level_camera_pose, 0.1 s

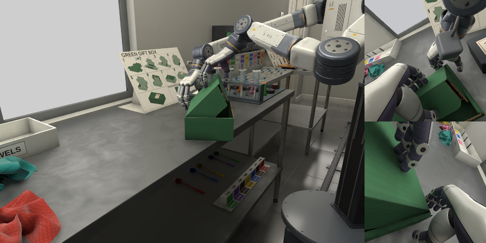R 44 281 1048, 13 99 -10, -75 3 -66, 58, tips 15 10 124, 21 83 125, 4 83 126, -12 83 122, -27 85 109. L 120 189 971, -1 100 1, 99 1 -12, 58, tips 15 -8 125, 21 -81 125, 4 -82 125, -12 -78 122, -28 -79 109. Base. Camera 348, -1 33 94, 100 2 0
R511570512513599490425503434058t500500500i500500500m500500500r500500500l500500500 L530547493499600501599501488058t500500500i500500500m500500500r500500500l500500500 B500500500

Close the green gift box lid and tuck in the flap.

R511570512513599490425503434057i499499500m500499500 L530548493499600501599501488044t500494500i500502500m500501500r500501500
